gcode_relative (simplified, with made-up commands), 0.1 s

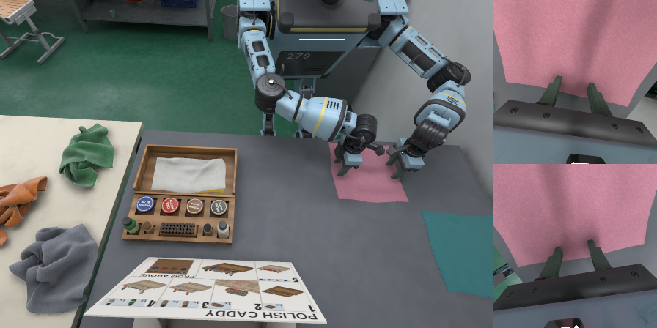R 551 53 14, 1 0 -100, 99 -10 1, 48. L 573 253 14, 1 1 -100, -100 10 0, 49. Base. Camera 1008 -364 770, -54 8 -84, 8 100 4

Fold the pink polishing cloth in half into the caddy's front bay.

T1 G91 G1 X0.0 Y0.0 Z0.4 A0.0 B0.0 C0.0 S48.6
